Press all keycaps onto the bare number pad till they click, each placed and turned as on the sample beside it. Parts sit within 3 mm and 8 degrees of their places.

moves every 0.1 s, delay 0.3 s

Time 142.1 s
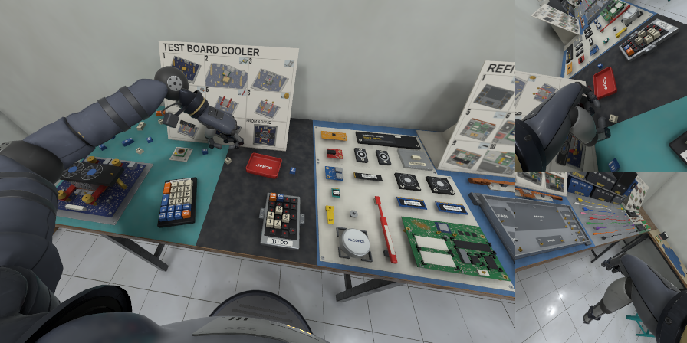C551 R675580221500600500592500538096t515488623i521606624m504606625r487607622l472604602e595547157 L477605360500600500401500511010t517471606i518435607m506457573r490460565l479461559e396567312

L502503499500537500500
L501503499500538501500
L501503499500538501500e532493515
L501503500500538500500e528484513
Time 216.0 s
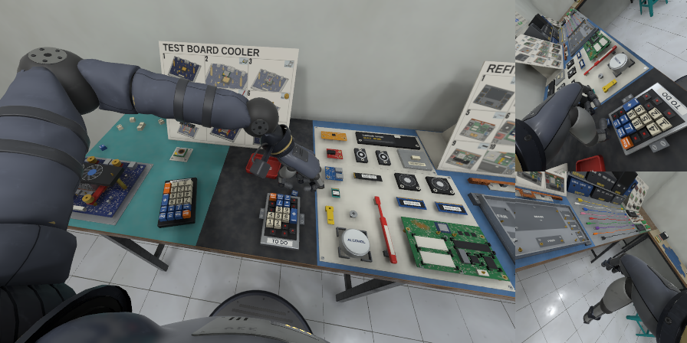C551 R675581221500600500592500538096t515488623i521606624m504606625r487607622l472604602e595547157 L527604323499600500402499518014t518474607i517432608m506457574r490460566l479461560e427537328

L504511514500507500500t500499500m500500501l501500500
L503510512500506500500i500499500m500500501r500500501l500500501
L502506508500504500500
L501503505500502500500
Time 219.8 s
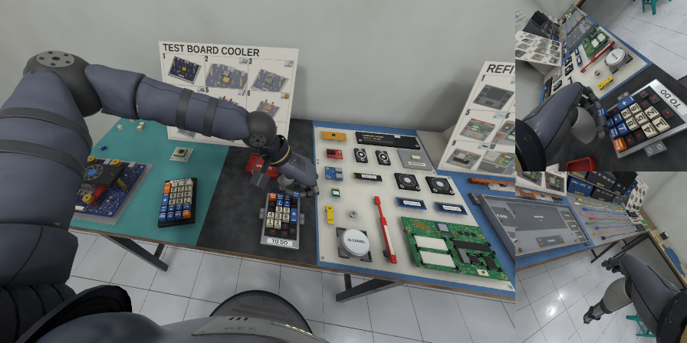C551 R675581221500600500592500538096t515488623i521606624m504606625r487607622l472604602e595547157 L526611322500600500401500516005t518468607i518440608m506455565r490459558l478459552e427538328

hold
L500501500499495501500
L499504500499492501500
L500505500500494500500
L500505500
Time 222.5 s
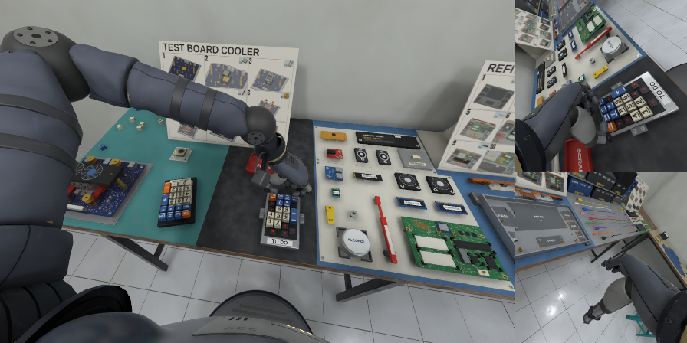C551 R675580221500600500592500538096t515488623i521606624m504606625r487607622l472604602e595547157 L518610323484599501402484508023t517480607i517427607m506457574r490459565l478461559e428531327

L496517500500500501500i499498503
L495516500i499496505
Li498495507
Li498493508
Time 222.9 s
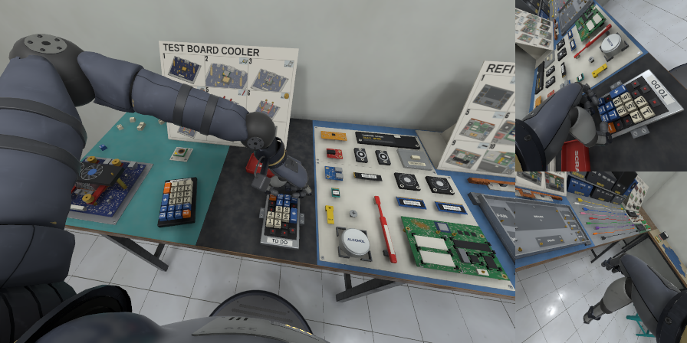C551 R675580221500600500592500538096t515488623i521606624m504606625r487607622l472604602e595547158 L519613323486599501401486507022t517480607i517430604m506457574r490459566l478461559e428533328

Li498492509
L494513500i498491510
L495502500i497491510
L498491500500500503500i497490510
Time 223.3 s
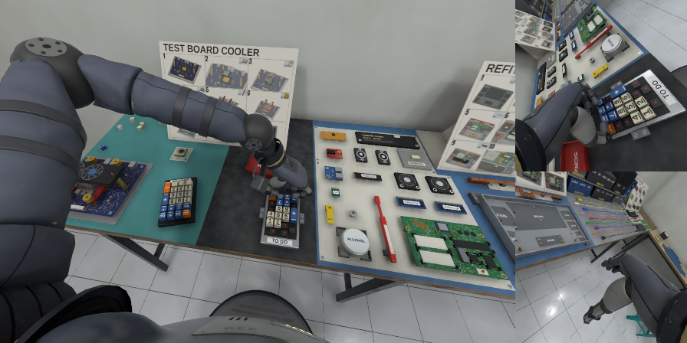C551 R675581221500600500592500538096t515488623i521606624m504606625r487607622l472604602e595547158 L519613323488599501401488507021t517479607i518431603m506457574r490459566l478461559e427534328

L508485500500500495500e497494498
L517480499499500487500i499494502e492500498
L512474498499500489500i501503496e491498497
L504470499i502506494
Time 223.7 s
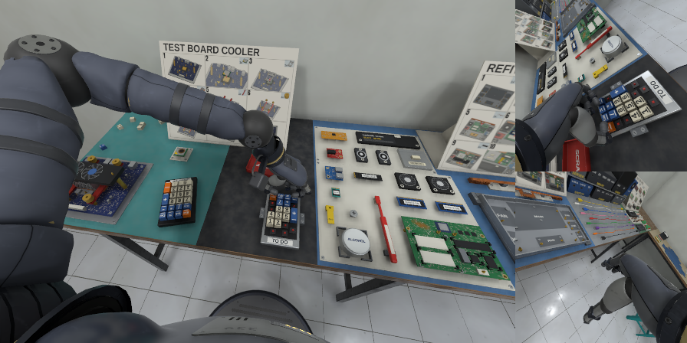C551 R675580221500600500592500538096t515488623i521606624m504606625r487607622l472604602e595547157 L519610323488599501401488507025t517479607i515423613m506457574r490459566l478461559e426532327

L500467500
L500469500
L500475500
L500483500
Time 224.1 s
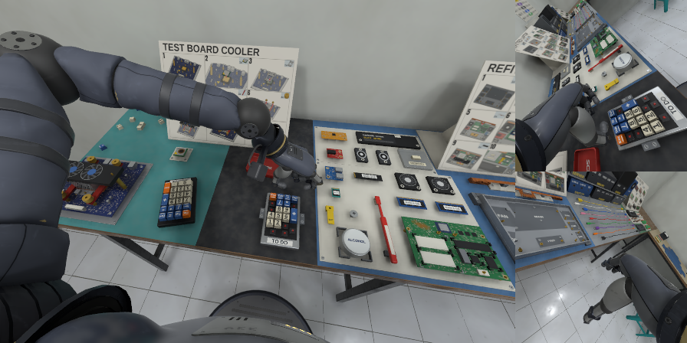C551 R676580221500600500592500538096t515488623i521606624m504606625r487607622l472604602e595547157 L524600322500600500400500507024t517480607i516424610m506457574r490459566l478461559e423531326

L500492500
hold
hold
hold
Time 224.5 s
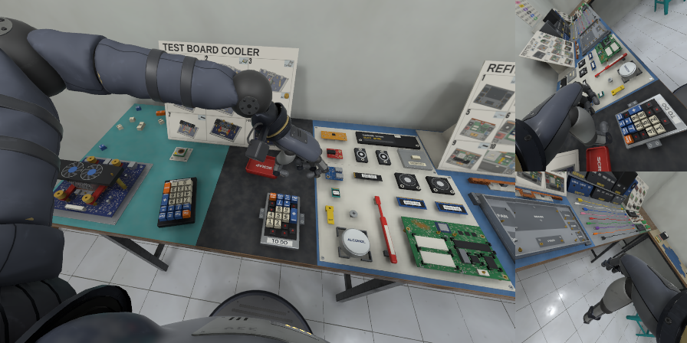C551 R675580221500600500592500538096t515488623i521606624m504606625r487607622l472604602e595547157 L524590322500600500400500507023t517480607i517426608m506457574r490459566l478461559e421527325

L499500500
B500500498
B500500494
B500500487
B500500480
R500500499 L501500500 B500500473
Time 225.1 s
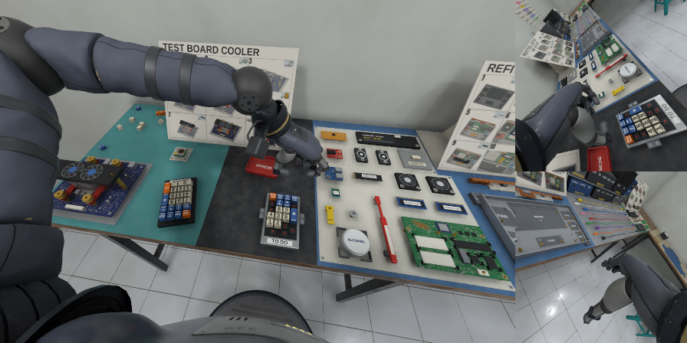C551 R675580221500600500592500538096t515488623i521606624m504606625r487607622l472604602e595547157 L524589322500600500400500507023t517480607i517426608m506457574r490459566l478461559e421527324

L501500500500501500500 B500500467
R500500499 B500500460
R500500499 L500500499 B500500454
B500500449
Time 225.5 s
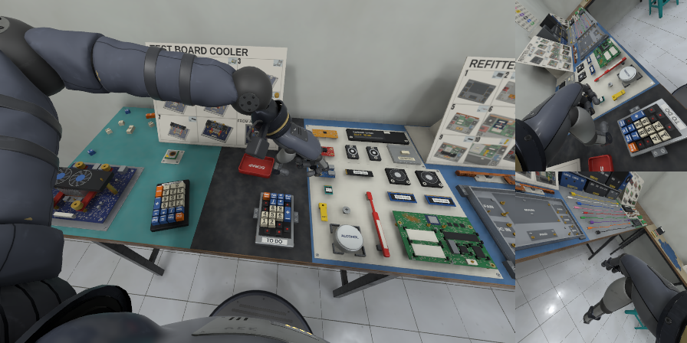C551 R675580221500600500592500538096t515488623i521606624m504606625r487607622l472604602e595547157 L524589322500600500400500507023t517480607i517426608m506457574r490459566l478461559e421527324

R500500499 B500500444
R500500499 B500500439
B500500434
L501500500 B501500430
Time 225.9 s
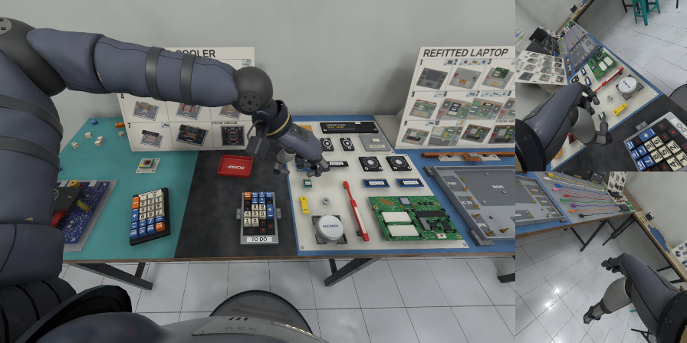C551 R675580220500600500592500538096t515488623i521606624m504606625r487607622l472604602e595547157 L524589322500600500400500508023t517480607i517426608m506457574r490459566l478461559e422527324

B501500426
B500500423
R500500499 B500500420
B500500418
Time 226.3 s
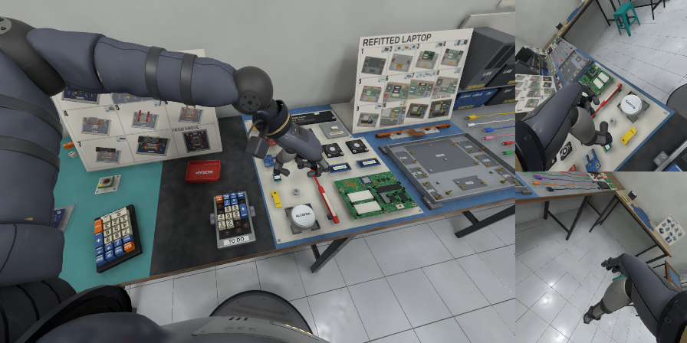C551 R675580220500600500592500538096t515488623i521606624m504606625r487607622l472604602e595547157 L524589322500600500400500508023t517480607i517426608m506457574r490459566l478461559e422527325

B500500416
B500500415
B501500414
B501500414
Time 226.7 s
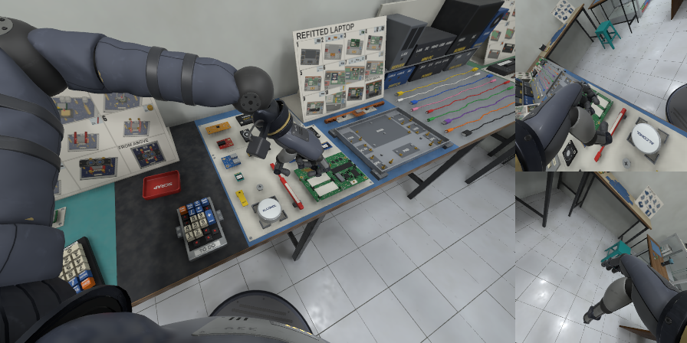C551 R676580220500600500592500538096t515488623i521606624m504606625r487607622l472604602e595547157 L524589322500600500400500508023t517480607i517426608m506457574r490459566l478461559e422527325

B500500415
B500500416
B500500418
B501500419
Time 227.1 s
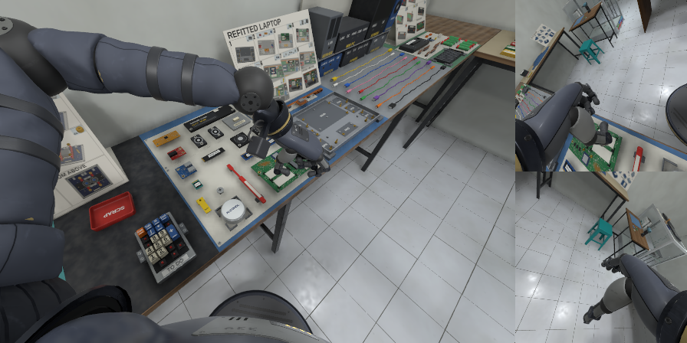C551 R676580220500600500592500538096t515488623i521606624m504606625r487607622l472604602e595547157 L524589322500600500400500508023t517480607i517426608m506457574r490459566l478461559e422527325

B501500422
B500500425
B500500430
B500500434
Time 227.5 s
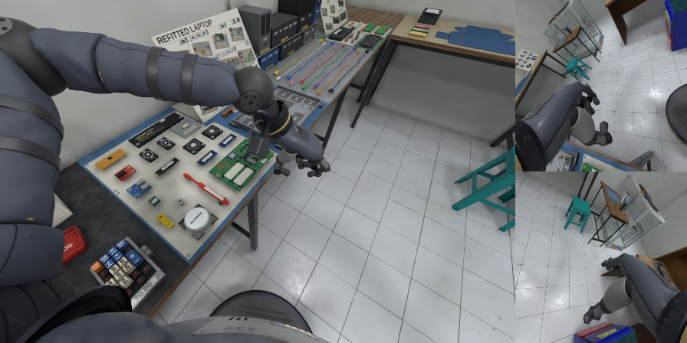C551 R676580220500600500592500538096t515488623i521606624m504606625r487607622l472604602e595547157 L524589322500600500400500508023t517480607i517426608m506457574r490459566l478461559e422527325

B500500438
R499500501 B500500443
R499500501 L499500500 B500500449
B500500455
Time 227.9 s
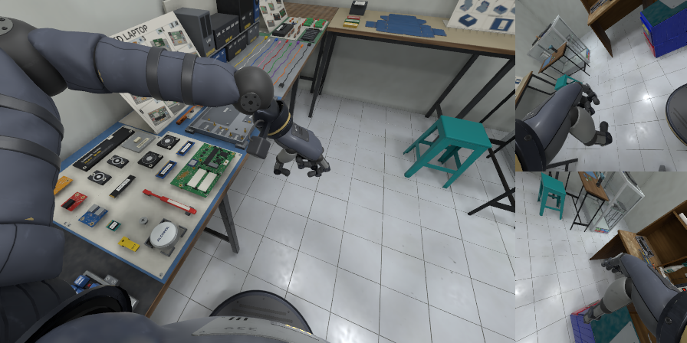C551 R675580220500600500592500538096t515488623i521606624m504606625r487607622l472604602e595547157 L524589322500600500400500508023t517480607i517426608m506457574r490459566l478461559e422527325

R500499501 B500500460
B501501466
B501501473
R500500501 L499500501 B500501479
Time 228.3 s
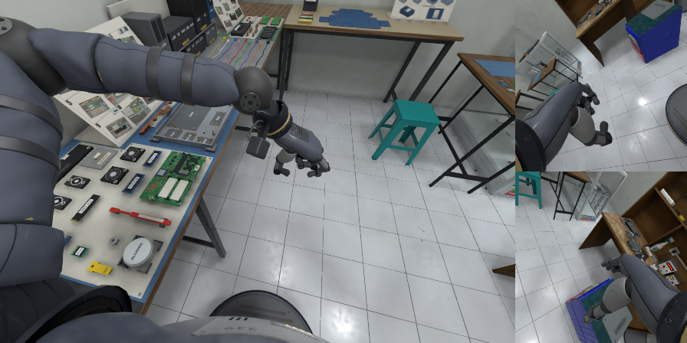C551 R675580220500600500592500538096t515488623i521606624m504606625r487607622l472604602e595547157 L524589322500600500400500508023t517480607i517426608m506457574r490459566l478461559e422527325

B500501486
R499500501 B500501493
R499500501 L499500500 B497501501
Le500496499 B490500507
